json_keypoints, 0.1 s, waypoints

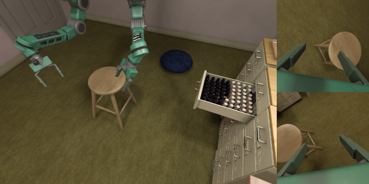R 398 -246 122, 33 48 -81, 82 -58 -1, 104. L 364 179 121, 17 -48 -86, -82 -55 15, 104. Base. Camera 952 398 774, -62 -12 -78, -15 99 -4
{"right": {"points": [358.1, -303.8, 218.8, 347.4, -210.1, 122.1, 448.6, -281.7, 121.0]}, "left": {"points": [344.3, 236.8, 224.0, 313.1, 145.3, 129.7, 415.4, 213.1, 111.6]}, "base": [0.0, 0.0, 0.000]}

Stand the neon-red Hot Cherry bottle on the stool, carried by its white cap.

{"right": {"points": [358.3, -303.8, 215.6, 347.7, -210.2, 118.8, 449.0, -281.8, 117.9]}, "left": {"points": [344.4, 236.8, 220.0, 313.2, 145.3, 125.6, 415.5, 213.1, 107.6]}, "base": [0.1, 0.0, 0.000]}
